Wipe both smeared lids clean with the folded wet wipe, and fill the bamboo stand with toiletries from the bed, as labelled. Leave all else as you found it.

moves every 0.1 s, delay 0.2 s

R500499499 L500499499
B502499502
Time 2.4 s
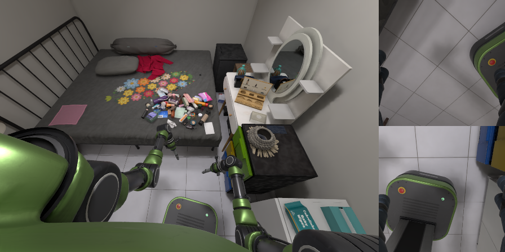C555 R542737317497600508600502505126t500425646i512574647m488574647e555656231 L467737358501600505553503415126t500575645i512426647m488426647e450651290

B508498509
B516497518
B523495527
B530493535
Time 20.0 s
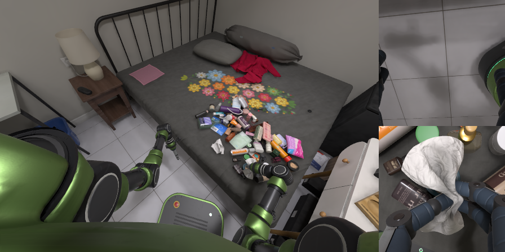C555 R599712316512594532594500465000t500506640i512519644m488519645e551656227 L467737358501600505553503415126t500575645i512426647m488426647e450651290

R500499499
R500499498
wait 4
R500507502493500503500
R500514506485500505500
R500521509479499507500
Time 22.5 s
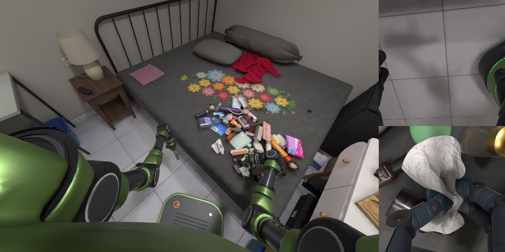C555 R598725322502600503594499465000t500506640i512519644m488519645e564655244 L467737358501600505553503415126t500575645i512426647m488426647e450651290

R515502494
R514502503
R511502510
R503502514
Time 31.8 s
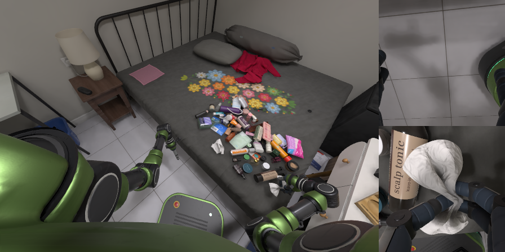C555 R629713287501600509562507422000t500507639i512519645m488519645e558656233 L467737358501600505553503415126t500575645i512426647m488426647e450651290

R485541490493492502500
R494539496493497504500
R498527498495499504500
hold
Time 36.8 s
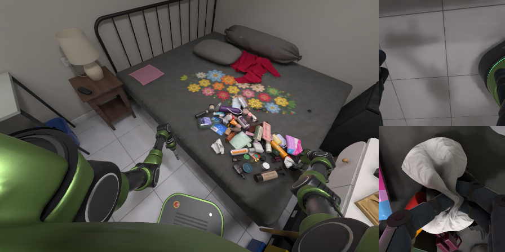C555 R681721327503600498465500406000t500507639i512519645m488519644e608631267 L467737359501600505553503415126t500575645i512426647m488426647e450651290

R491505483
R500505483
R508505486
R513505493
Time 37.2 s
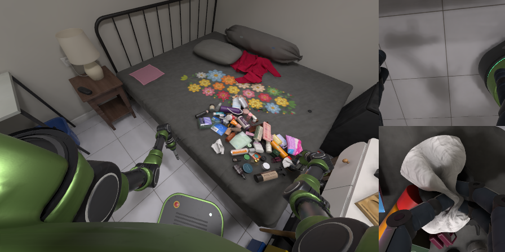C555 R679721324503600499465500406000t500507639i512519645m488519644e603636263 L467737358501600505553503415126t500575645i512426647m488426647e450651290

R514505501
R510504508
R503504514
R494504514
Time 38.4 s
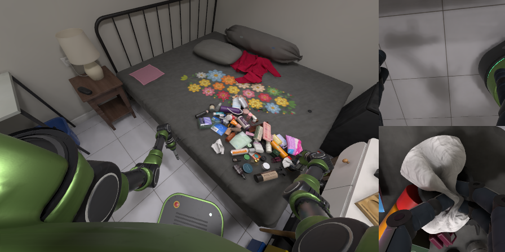C555 R679721324503600499465500406000t500507639i512519645m488519644e603636263 L467737358501600505553503415126t500575645i512426647m488426647e450651290

R514505501
R510504509
R503504514
R494504514
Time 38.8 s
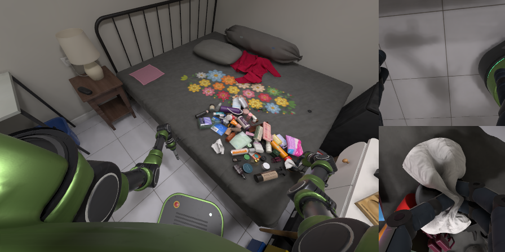C555 R683721324503600499465499406000t500507639i512519645m488519644e609631266 L467737359501600505553503415126t500575645i512426647m488426647e451651290

R487504511
R482504503
R481502496
R484490493
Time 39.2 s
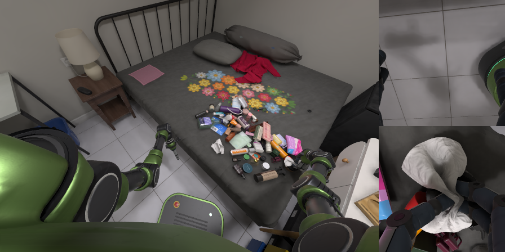C555 R681721327503600498465500406000t500507639i512519645m488519644e607631267 L467737358501600505553503415126t500575645i512426647m488426647e450651290

R488476493500499500500
R484464488501491499500
R474460480502481499500
R459467466503471498500
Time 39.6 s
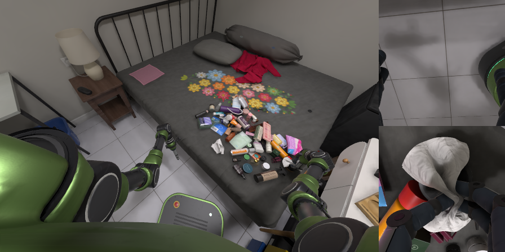C555 R676716325503600499468500405000t500507639i512519645m488519645e599639262 L467737358501600505553503415126t500575645i512426647m488426647e450651290

R447474457504464496500
R439484449503461495500
R434491446503460495500
R432499445501461495500
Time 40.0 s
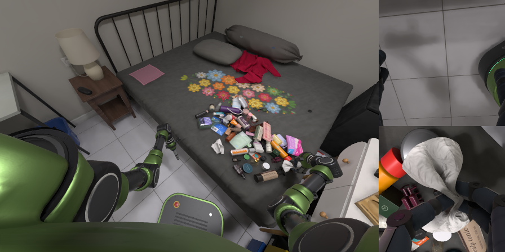C555 R662707313507600504502504400000t500507639i512519645m488519645e584649249 L467737358501600505553503415126t500575645i512426647m488426647e450651290

R431506446500462496500
R432512447499463497500
R433517448498464498500
R436523451497466500500
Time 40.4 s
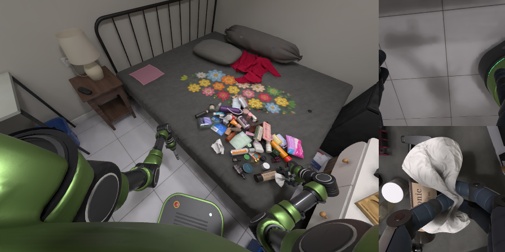C555 R641708296510599508543503410000t500507639i512519645m488519645e566655237 L467737358501600505553503415126t500575645i512426647m488426647e450651290

R442529456496468501500
R457535467495476503500
R473539480494485504500
R487540490493493506500
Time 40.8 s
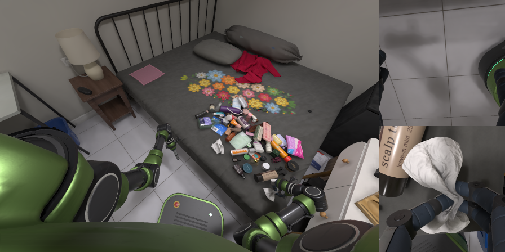C555 R622717283507599508571500430000t500507639i512519645m488519645e552656230 L467737359501600505553503415126t500575645i512426647m488426647e450651290

R495538496493497506500
R498527498494499505500
hold
hold
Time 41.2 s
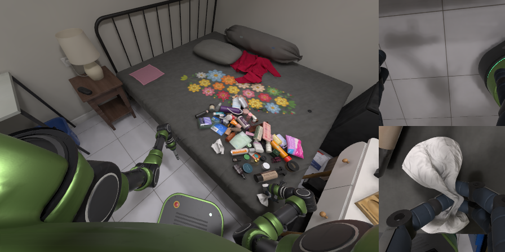C555 R619729280501600501576500435000t500507639i512519645m488519645e555656232 L467737358501600505553503415126t500575645i512426647m488426647e450651290

hold
hold
R500498500t500518487
Rt500504496i500490496m500488496
R500497500t500474506i500508501m500507501
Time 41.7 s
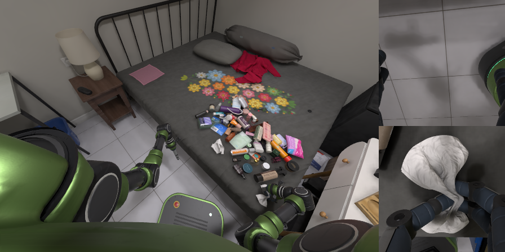C555 R619730280500600499576500435000t500507639i512519645m488519645e556656232 L467737358501600505553503415126t500575645i512426647m488426647e450651290

R500496500t500457507i500521502m500521502
R500496499t500457506i500525502m500525502
R500494499t500467501i500518501m500519501
R500483499t500484499i500508500
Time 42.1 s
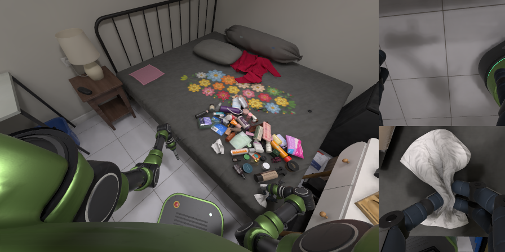C555 R619729280500600499576500435032t500480646i512529646m488529646e556656232 L467737358501600505553503415126t500575645i512426647m488426647e450651290

R501471501501501499500t500493499i500502500m500502500
R505461509504506496500
R511459520507513492500
R518463534509522488500
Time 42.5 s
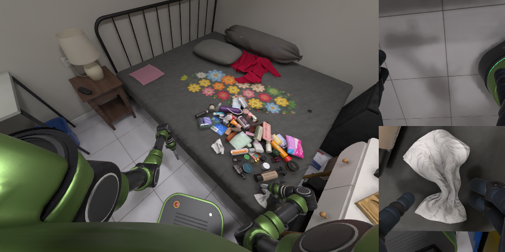C555 R619723280500600500575500434067t500457645i512542647m488542647e555656231 L467737358501600505553503415126t500575645i512426647m488426647e450651290

R524469545510529486500
R526478552509534489500
R525484554506535492500
R521490548504532496500
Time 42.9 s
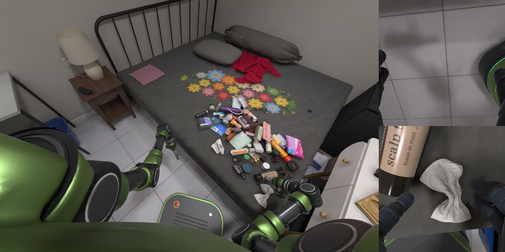C555 R626712291514599507557497418067t500457645i512542647m488541647e553656231 L467737359501600505553503415126t500575645i512426647m488426647e450651290

R516493539503526499500
R509497525502517500500
hold
R501499504
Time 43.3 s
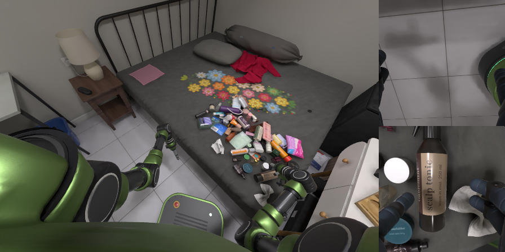C555 R632709306520598504526499403067t500457645i512542647m488541647e558656234 L467737358501600505553503415126t500575645i512426647m488426647e450651290

hold
hold
hold
R498504499498500508500
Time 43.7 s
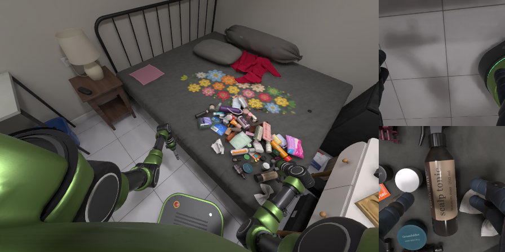C555 R633709308520598504521500402067t500457645i512542647m488541647e558656234 L467737358501600505553503415126t500575645i512426647m488426647e450651290

R495510499496500517500
R493514499495501524500
R492517498494501528500
R491518498494500530500
R491519497494500529500
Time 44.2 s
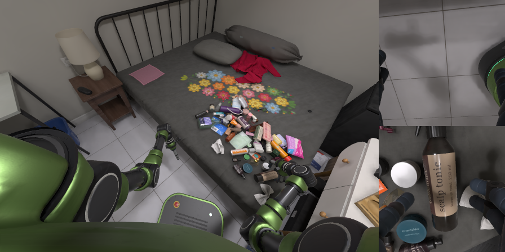C555 R631712308503600500521500402067t500457645i512542647m488541647e566655240 L467737358501600505553503415126t500575645i512426647m488426647e450651290

R491523498495500524500
R492526498496500517500
R493527498498500510500
R494524498
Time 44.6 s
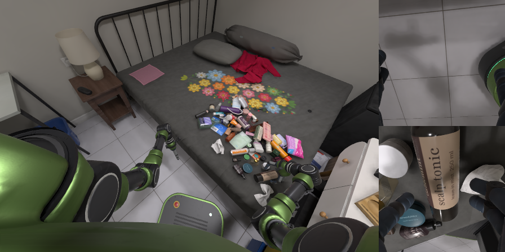C555 R628719307473596494521500402067t500457645i512542647m488541647e576652246 L467737358501600505553503415126t500575645i512426647m488426647e450651290

R496517498
hold
hold
hold
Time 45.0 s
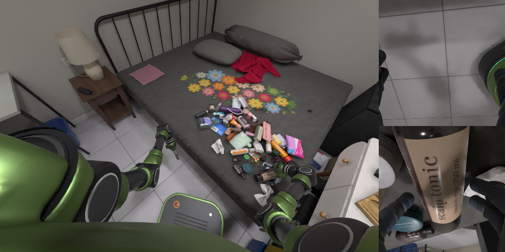C555 R626727307467594493521500402067t500457645i512542647m488541647e579651247 L467737358501600505553503415126t500575645i512426647m488426647e450651290

hold
Rt500504500i500496500m500496500
Rt500505500i500495500m500495500
Rt500505500i500495500m500495500
Rt500505500i500495500m500495500
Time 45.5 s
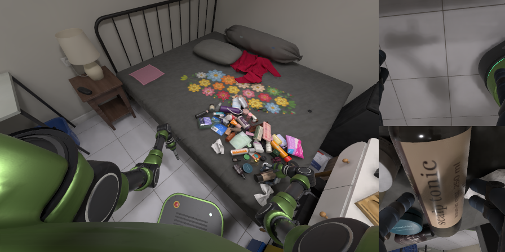C555 R626727307467594493521500402062t500459645i512539647m488539647e579651247 L467737358501600505553503415126t500575645i512426647m488426647e450651290

Rt500505500i500495500m500495500
Rt500505500i500495500m500495500
Rt500505500i500495500m500495500
Rt500499500i500495500m500495500
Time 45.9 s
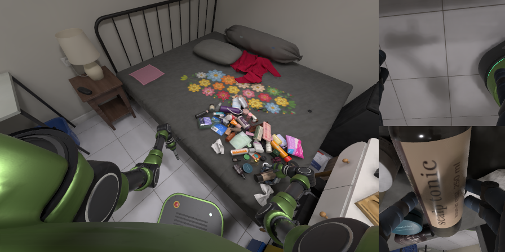C555 R626727307467594493521500402052t500465645i512534647m488534647e579651247 L467737358501600505553503415126t500575645i512426647m488426647e450651290

Rt500503499i500497499m500497499
Rt500511497i500492498m500492498
Rt500520495i500488497m500488497
R500499500t500521495i500486497m500486497
R500496500i500485497m500485497
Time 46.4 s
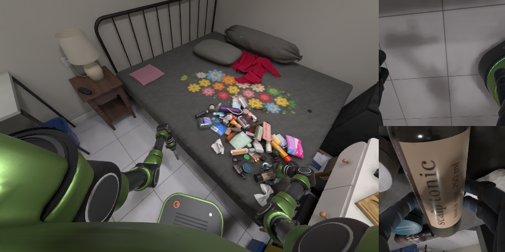C555 R626727306467594493521500402049t500466645i512532646m488532646e579651247 L467737358501600505553503415126t500575645i512426647m488426647e450651290

R500482500t500520495
R501465500m500484496
R506450498501500498500
R514440496502500494500
